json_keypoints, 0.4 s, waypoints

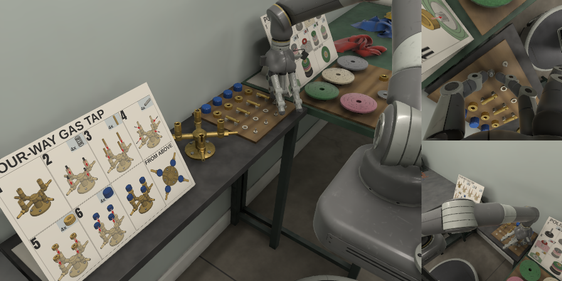R 537 -372 41, -4 3 -100, -78 62 6, 14, tips 0 -20 176, 30 123 158, 0 18 178, -30 125 156. Base. Camera 8 666 727, 49 -62 -61, -79 -62 0
{"arm": {"points": [542.6, -376.4, 161.1, 550.7, -382.9, 40.4, 523.8, -361.5, 42.3], "thumb": [0.0, -20.1, 175.5], "index": [30.3, 123.2, 158.4], "middle": [0.0, 17.7, 177.9], "ring": [-30.3, 125.1, 156.4]}, "base": [0.0, 0.0, 0.000]}

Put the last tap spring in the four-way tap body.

{"arm": {"points": [542.6, -376.1, 155.9, 550.8, -382.8, 35.1, 523.7, -361.3, 37.0], "thumb": [0.0, -19.7, 175.4], "index": [30.3, 124.8, 157.3], "middle": [0.0, 17.8, 177.9], "ring": [-30.3, 125.2, 156.3]}, "base": [-0.1, 0.0, -0.001]}
